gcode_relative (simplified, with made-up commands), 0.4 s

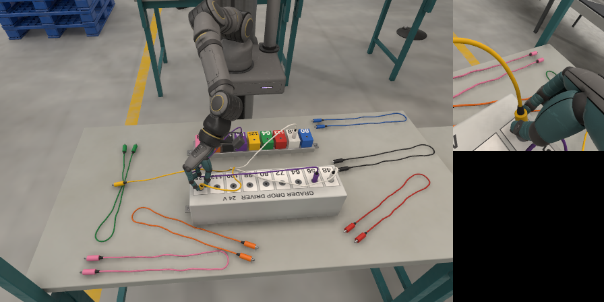R 671 -145 128, 28 11 -95, 34 -94 -1, 3, tips 13 28 104, 13 49 105, 6 38 53. Base. Camera 1148 -104 748, -69 4 -72, 7 100 -1

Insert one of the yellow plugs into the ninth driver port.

G91 G1 X-10.9 Y-3.5 Z0.6 A0.0 B0.0 C0.0 S0.0
M100 (thumb) 1.0 3.0 -1.0
M100 (index) 1.0 -2.1 -1.0
